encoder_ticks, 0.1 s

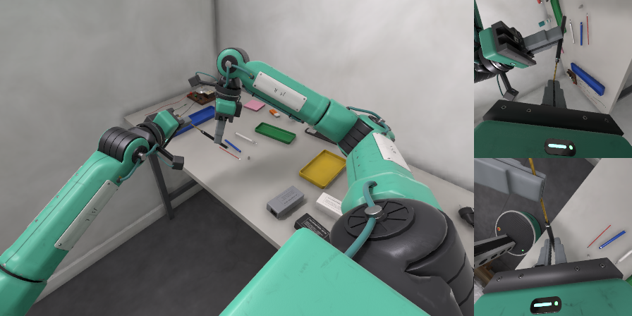R joints 49 65 -32 100 -87 103 -18, 546 -419 161, 0 31 -95, 74 -64 -21, 8. L joints 63 -9 -65 77 -131 35 -120, 607 -358 216, 32 -91 -26, 47 40 -79, 1. Torso joints 554. Camera 115 -63 573, 53 -53 -66, -71 -71 0
2608,2782,1684,3188,1058,3223,1838,8,2759,1942,1312,2925,555,2442,688,1,554

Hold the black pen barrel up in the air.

2608,2782,1684,3188,1058,3223,1838,0,2755,1939,1310,2925,547,2441,692,0,554
